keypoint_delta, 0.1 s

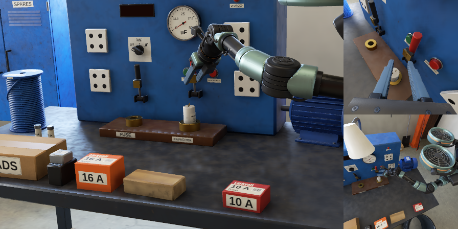R 49 349 1662, -30 65 70, 90 -5 44, 32. Camera 541, -1 27 96, 100 5 0

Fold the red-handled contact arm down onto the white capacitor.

R502483492515479529511478516
